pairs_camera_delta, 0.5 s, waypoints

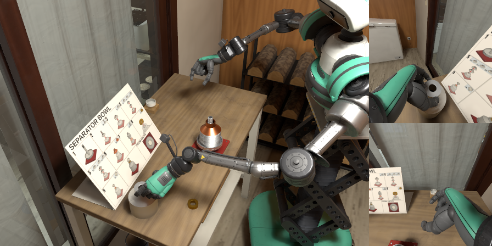R 61 -187 1518, -38 92 10, -78 -38 49, 34, tips 16 13 124, 16 80 126, 6 43 74, -10 40 66, -21 39 59. L -146 224 1210, -56 38 74, 51 -54 67, 28, tips 15 -17 124, 15 -77 125, 6 -44 70, -10 -40 63, -21 -39 57. Base. Camera 1846, -2 -78 -63

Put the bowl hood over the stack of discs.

R: position x=+0 y=+0 z=+0 grip=+1 thumb thumb_x=+0 thumb_y=+0 thumb_z=+0 index index_x=+0 index_y=+0 index_z=+0 middle middle_x=+0 middle_y=+0 middle_z=+0 ring ring_x=+0 ring_y=+0 ring_z=+0 little little_x=+0 little_y=+0 little_z=+0 | L: position x=+10 y=-35 z=-11 rotation rx=+0.0 ry=+1.3 rz=+0.8 grip=-15 thumb thumb_x=+2 thumb_y=-24 thumb_z=-5 index index_x=+3 index_y=+23 index_z=-5 middle middle_x=+0 middle_y=+0 middle_z=-6 ring ring_x=+0 ring_y=-1 ring_z=-5 little little_x=+0 little_y=+0 little_z=-4 | base forward=+0 left=+0 turn_left=+0.0
